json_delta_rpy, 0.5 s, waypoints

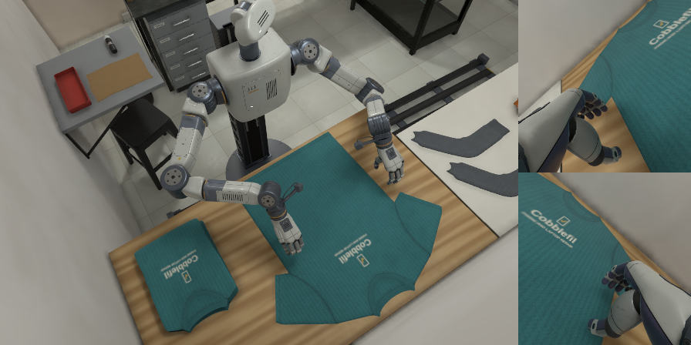R 640 -175 80, -1 0 -100, 100 5 -1, 64, tips 15 8 124, 21 86 126, 4 86 125, -12 87 122, -28 89 109. L 589 268 65, 0 1 -100, -100 -5 0, 64, tips 15 -7 124, 21 -87 126, 4 -86 125, -12 -87 122, -27 -89 109. Base. Camera 1011 -385 1322, -47 17 -87, 47 88 -9

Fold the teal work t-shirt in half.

{"right": {"position": {"x": 6.4, "y": -40.9, "z": -54.0}, "rotation": {"roll": 0.0, "pitch": -0.1, "yaw": 0.4}, "thumb": {"thumb_x": 0.1, "thumb_y": -0.3, "thumb_z": 0.0}, "index": {"index_x": 0.0, "index_y": 0.2, "index_z": 0.2}, "middle": {"middle_x": 0.0, "middle_y": 0.2, "middle_z": 0.0}, "ring": {"ring_x": 0.0, "ring_y": -0.4, "ring_z": 0.0}, "little": {"little_x": 0.0, "little_y": 0.0, "little_z": 0.1}}, "left": {"position": {"x": 29.3, "y": -41.4, "z": -37.7}, "rotation": {"roll": -0.1, "pitch": -0.2, "yaw": 0.7}, "thumb": {"thumb_x": 0.1, "thumb_y": 0.3, "thumb_z": 0.0}, "index": {"index_x": 0.0, "index_y": -0.2, "index_z": 0.0}, "middle": {"middle_x": 0.0, "middle_y": -0.2, "middle_z": 0.0}, "ring": {"ring_x": 0.0, "ring_y": 0.2, "ring_z": 0.0}, "little": {"little_x": 0.4, "little_y": 0.1, "little_z": -0.2}}, "base": {"forward": 0.0, "left": -0.3, "turn_left": 0.0}}
